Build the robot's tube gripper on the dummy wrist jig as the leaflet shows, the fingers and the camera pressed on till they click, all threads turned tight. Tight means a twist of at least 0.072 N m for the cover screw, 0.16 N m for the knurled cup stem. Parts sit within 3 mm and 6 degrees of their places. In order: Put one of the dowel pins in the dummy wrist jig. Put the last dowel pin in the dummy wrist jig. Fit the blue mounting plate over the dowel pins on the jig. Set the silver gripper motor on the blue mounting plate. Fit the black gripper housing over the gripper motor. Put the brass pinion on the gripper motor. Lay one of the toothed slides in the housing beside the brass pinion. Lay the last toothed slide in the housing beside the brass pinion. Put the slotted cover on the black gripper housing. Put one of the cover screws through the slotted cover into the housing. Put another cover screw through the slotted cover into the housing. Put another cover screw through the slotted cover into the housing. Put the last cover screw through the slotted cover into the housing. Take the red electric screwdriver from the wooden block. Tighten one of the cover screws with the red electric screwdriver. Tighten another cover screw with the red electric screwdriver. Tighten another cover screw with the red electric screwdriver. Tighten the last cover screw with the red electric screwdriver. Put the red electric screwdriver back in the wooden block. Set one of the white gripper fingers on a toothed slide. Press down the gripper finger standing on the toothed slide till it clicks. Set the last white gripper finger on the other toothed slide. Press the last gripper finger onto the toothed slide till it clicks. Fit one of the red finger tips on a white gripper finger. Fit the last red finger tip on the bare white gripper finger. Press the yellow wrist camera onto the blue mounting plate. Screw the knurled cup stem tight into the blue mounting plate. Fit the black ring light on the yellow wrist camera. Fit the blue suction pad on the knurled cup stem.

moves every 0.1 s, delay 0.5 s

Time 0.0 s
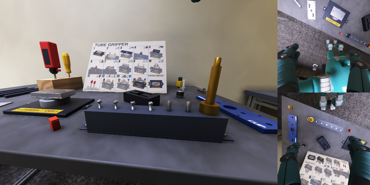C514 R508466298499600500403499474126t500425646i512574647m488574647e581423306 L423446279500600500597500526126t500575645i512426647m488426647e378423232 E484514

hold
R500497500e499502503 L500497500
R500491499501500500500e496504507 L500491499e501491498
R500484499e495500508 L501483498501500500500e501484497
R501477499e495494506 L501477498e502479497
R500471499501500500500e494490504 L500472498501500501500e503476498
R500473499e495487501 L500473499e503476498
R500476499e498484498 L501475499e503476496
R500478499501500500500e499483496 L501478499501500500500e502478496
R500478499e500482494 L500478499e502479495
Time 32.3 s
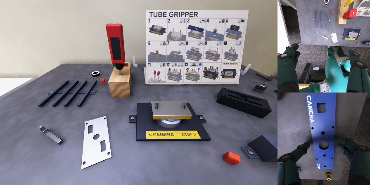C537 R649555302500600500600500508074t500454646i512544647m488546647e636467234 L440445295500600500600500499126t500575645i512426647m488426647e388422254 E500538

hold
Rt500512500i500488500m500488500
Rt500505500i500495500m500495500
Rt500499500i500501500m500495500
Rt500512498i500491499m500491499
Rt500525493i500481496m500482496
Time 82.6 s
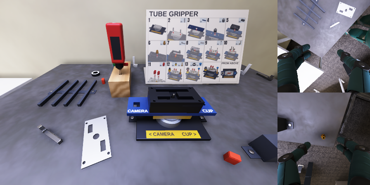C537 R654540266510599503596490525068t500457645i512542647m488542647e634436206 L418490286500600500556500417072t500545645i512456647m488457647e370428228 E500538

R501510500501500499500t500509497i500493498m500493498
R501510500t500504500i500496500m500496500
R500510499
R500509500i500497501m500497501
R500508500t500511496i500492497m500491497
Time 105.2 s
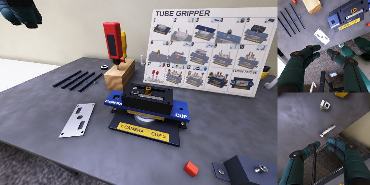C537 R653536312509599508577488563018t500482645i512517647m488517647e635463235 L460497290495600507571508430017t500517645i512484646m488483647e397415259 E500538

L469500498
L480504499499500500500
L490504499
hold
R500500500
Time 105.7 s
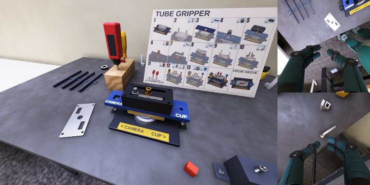C537 R653537312509599508577488563018t500482645i512517647m488517647e635463235 L428489287499600502571502430017t500517645i512484646m488483647e373426235 E500538

hold
R500502500
R501509500
R503518499
R503525499
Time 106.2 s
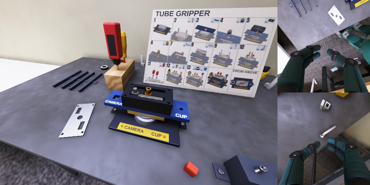C537 R653537312509599508577488563018t500482645i512517647m488517647e635463235 L417490286500600500571500430017t500517645i512484646m488483647e369431229 E500538

R502528499501499500500
R501524500
R501517500500500500500
R501508500
R500503500
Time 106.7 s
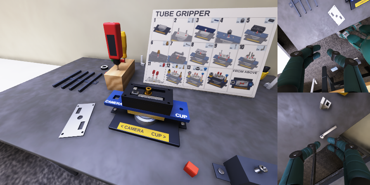C537 R653541312509599508577488563018t500482645i512517647m488517647e635465236 L418490286500600500571500430017t500517645i512484646m488483647e369431229 E500538

hold
hold
Rt500504500i500496500m500496500
R499500499t500505500i500495500m500495500
Rt500505500i500495500
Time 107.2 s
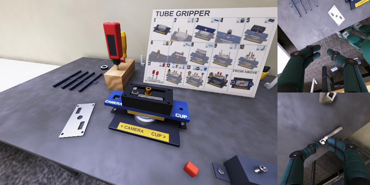C537 R654552312509599508577488563018t500482645i512517647m488517647e634471237 L418490286500600500571500430017t500517645i512484646m488483647e369431229 E500538

R500499500t500505500i500495500m500495500
Rt500501500i500498500m500495500
Ri500500499m500495500
Rt500499500m500495500
Rm500495500
Rt500505498i500496499m500498499
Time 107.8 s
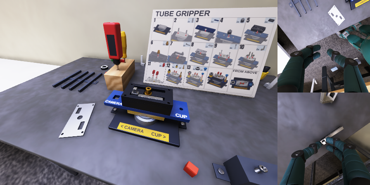C537 R654552312509599508577487563010t500486646i512513647m488513647e635471237 L418490286500600500571500430017t500517645i512484646m488483647e369431229 E500538

Rt500508497i500494499m500498498
Rt500507497i500495499
R500498500t500504499
R500495500t500503499i500496499m500499500
R500491500i500495498
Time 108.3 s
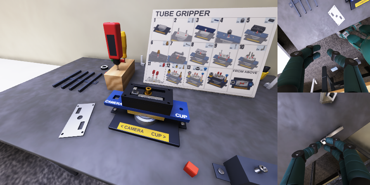C537 R654552312509599508577487563006t500487646i512513646m488506647e635470237 L418490286500600500571500430017t500517645i512484646m488483647e369431229 E500538

R500488500t500503499m500499500
R500486500t500504499i500494498m500498500
R500486500m500498499
R500491500t500505498i500493498m500498499
Rt500506497i500492497m500497498
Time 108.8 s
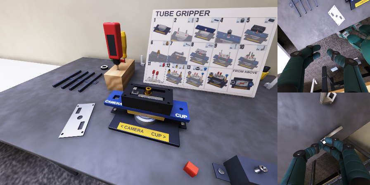C537 R654550312509599508577488563000t500492644i512511646m488504645e635470237 L418490286500600500571500430017t500517645i512484646m488483647e369431229 E500538

Rt500507496i500491496m500497498
Rt500508496i500490496m500496498
R500498500t500509496i500489495m500496498
R497491499500499500500
R491482499500497500500
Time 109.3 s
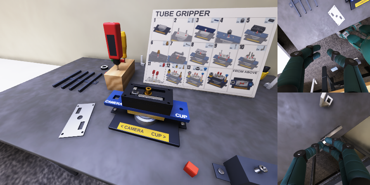C537 R654544312509599508577488563000t500492644i512511647m488503645e635467235 L418490286500600500571500430017t500517645i512484646m488483647e369431229 E500538

R480477498500492500500
R468476497500487500500m500496499
R456477495500483500500
R447479494501480500500
R443483493501480501500
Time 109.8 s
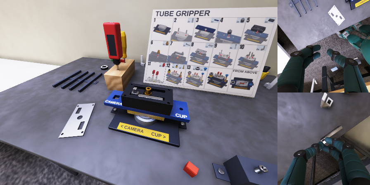C537 R653542311509599509576488564000t500493644i512511647m488502644e635466235 L418490286500600500571500430017t500517645i512484646m488483647e369431229 E500538

R441486493500480501500
R441488494500481501500e498496505
R440490494500481501500e497497509
R440492494500481501500
R440493494500481501500
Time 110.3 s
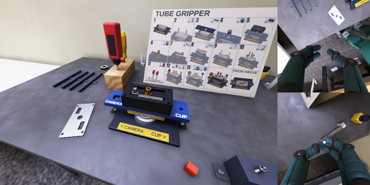C537 R630529309507599512553486583000t500493644i512511647m488501644e636458230 L418490286500600500571500430017t500517645i512484646m488483647e369431229 E500538

R440493494500482501500
R440494494500482501500
R440496494500481501500
R441497494500481500500
R440497494501481500500i500488495m500496498
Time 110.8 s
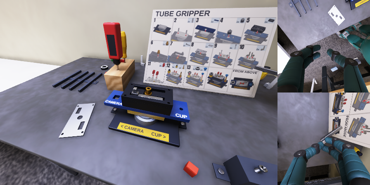C537 R597524306501599514520486597000t500493644i512511647m488501644e635457233 L418490286500600499571500430017t500517645i512484646m488483647e369431229 E500538

R440498493501481501500e473510537
R441499494500481501500
R440499494500480501500
R441501494500480502500
R444503495500480502500
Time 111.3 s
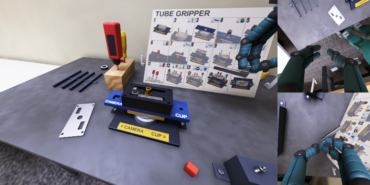C537 R563521303496599514484485598000t500493644i512511647m488501644e628464249 L418490286500600500571500430017t500517645i512484646m488483647e369431229 E500538

R452505495500481501500
R461506495500483501500
R476509497501490501500
R489512499501496501500
R496509500
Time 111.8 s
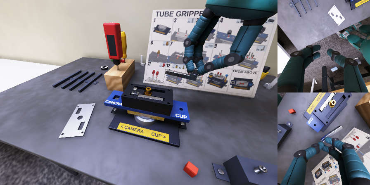C537 R530521300489599512449484585000t500493644i512511647m488501644e610470270 L418490286500600499571500430017t500517645i512484646m488483647e369431229 E500538

R499502500500500500500
hold
hold
R500502501499500500500
R500504502498499500500
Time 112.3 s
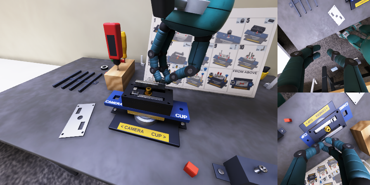C537 R515526298486599510433483572000t500493644i512511647m488501644e597475279 L418490286500600500571500430017t500517645i512484646m488483647e369431229 E500538

R500504501
R500503500
R500503500
R500504500
R500505500
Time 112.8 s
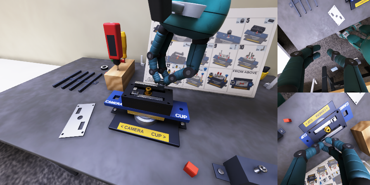C537 R515527298487599509433484572000t500493644i512511647m488501644e596476279 L418490286500600500571500430017t500517645i512484646m488483647e369431229 E500538

R500505500
R500504499
R500503499
R500501500
hold
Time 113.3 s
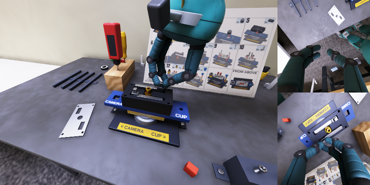C537 R515529299486599508432485572000t500493644i512511647m488501644e596477279 L418490286500600500571500430017t500517645i512484646m488483647e369431229 E500538

hold
Lt500503501i500497501m500497501
Lt500517505i500483504m500484504
Lt500537505i500467504m500464504
Lt500546501i500452501m500455501
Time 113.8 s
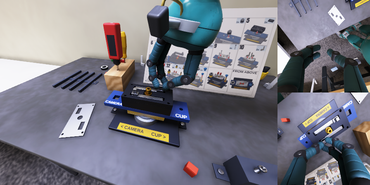C537 R515530299487599508432485572000t500493644i512511647m488501644e596478279 L418490286500600500571500430017t500517645i512484646m488483647e369431229 E500538

Ri500487494 Lt500540496i500461497m500458496
Li500472495m500473495
Lt500514496
hold
hold
Rt500504498i500493497m500498499 L508500502500494500500t500491500i500508500m500508500
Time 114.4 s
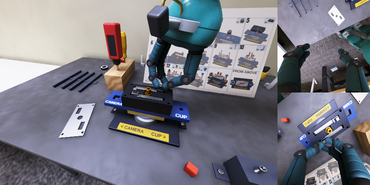C537 R515530299487599508432485572000t500493644i512511647m488501644e596478279 L418490286500600500571500430094t500557651i512445651m488445651e369431229 E500538

R500499500t500501500i500499500m500499500 L517501505500487500500t500487500i500511500m500512500
Rt500498500i500502500m500502500 L527511507500482500500i500511499e513488520
Rt500497500i500503500m500503500 L534523508500478500500t500491499i500510499m500509499e518486528
Rt500496500i500504500m500504500 L539533510500475500500t500493499i500511499m500510499
Rt500494501i500506500m500510501 L541540511501474500500t500494500i500512500m500510500
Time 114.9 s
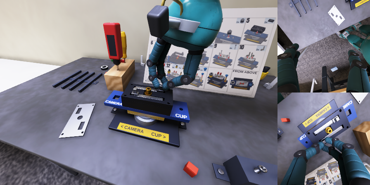C537 R515530299487599508432485572000t500493644i512511647m488501644e596478279 L418490286500600500572500431126t500576646i512427647m488426647e369431229 E500538

Rt500494501i500504500m500511502 L540547510501475500500t500494500i500513500m500511500
R500499500t500495501i500502500m500509502 L538550509501477500500t500493500i500513495m500512498e533503545
R500490500m500506501 L532552508501479499500t500492500i500512491m500511495e533509542
R502479500500500499500t500498500 L527553507501481499500t500492500i500507494m500511491e531515538
R509469498i500499500 L518550505500486499500t500492498i500503495m500505493e525520532
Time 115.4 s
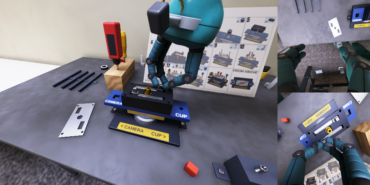C537 R515530299486599508432485572003t500489644i512514647m488505644e596478279 L436501291500600500593500464097t500559645i512445646m488444647e378424243 E500538

R518459497499500499500 L511541504501491499500t500491494m500503495
R532459493498500498500 L505532501501495500500t500491491
R544459491498500497500 L502521501t500494501i500505499m500505499
R552464490498500497500e538472472 L500511500t500501502i500499500m500499500
R555469490498500497500 Lt500498498i500501500m500501500
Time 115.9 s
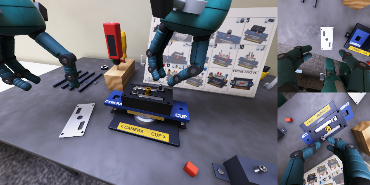C537 R515524298487599508432485572016t500483645i512517647m488516646e596475279 L454529294500600500600500503069t500549646i512462639m488462640e396428267 E500538

R557472489497500496500 Lt500491496i500505499m500505499
R559475488497500496500 Lt500499496i500499500m500499500
R559479488497500497500 Lt500501497
R558483489498500497500 Lt500504498
R552488491498500496500
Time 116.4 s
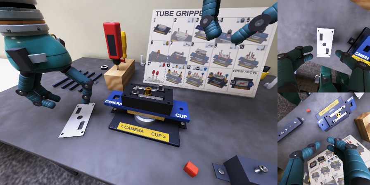C537 R538502294491599506432489572016t500483645i512516647m488516646e610461270 L456542295500600501600500510058t500540642i512465637m488465637e402435275 E500538

R543493492498500496500
R531499494498500497500
R520504496
R509504498
hold
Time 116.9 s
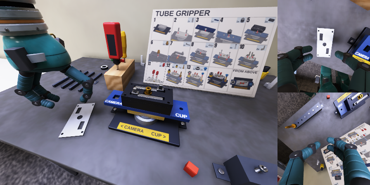C537 R570490287496600502431496573016t500483645i512516647m488516646e629451245 L456542295500600501600500510056t500537636i512464637m488464637e402435275 E500538

hold
R500500501 L501510500
L501520499499501500500
L501528499
L501531500500500499500
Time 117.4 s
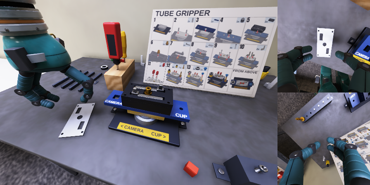C537 R582490285500600500431500573016t500483645i512516647m488516646e634447232 L456542295500600501600500510057t500538636i512464637m488464637e402435275 E500538

L500528500e507516508
L499520501
L500509500
L500505499
hold
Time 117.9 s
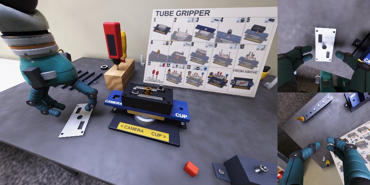C537 R582490285500600500431500573016t500483645i512516647m488516646e634447233 L456551295500600500600500509057t500538636i512464637m488464637e404440278 E500538

Lm500500501
Lt500498499i500504495m500505495
Lt500495494i500505494m500505494
L499504499i500505495m500505495
Li500505498m500499501
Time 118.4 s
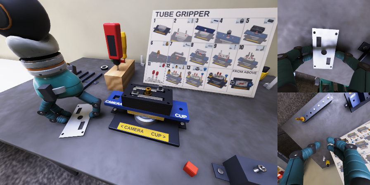C537 R582490285500600500431500573016t500483645i512516647m488516646e634447233 L457558295501600500600499509057t500537636i512463637m488463637e406446280 E500538

Lt500500503i500501500m500501500
Lt500499504i500502500m500503500
L500500500t500497503i500502499m500504497
L499497499t500497501i500503499m500503498
L499493499
L500486500t500496498i500503499m500503499
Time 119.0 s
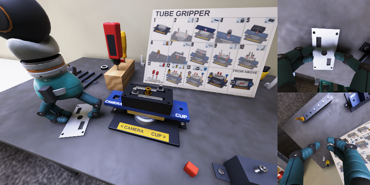C537 R582490285500600500431500573016t500483645i512516647m488516646e634447233 L457559295501600500600499509049t500534630i512468631m488467632e406446280 E500538

L501479500t500495496i500504498m500504499
L500473500t500494496i500505498
L500470500
L500468500t500492497i500506499m500505499
L500468500e495480489
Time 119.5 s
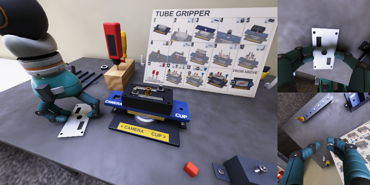C537 R582490285500600500431500573016t500483645i512516647m488516646e634447233 L456557295501600500600499509049t500535634i512469631m488469631e405445280 E500538

L500472499e497482490
L500478500t500491497i500507498m500506499
L501487501t500490496i500508497m500507498
hold
L500500500t500489496i500509497
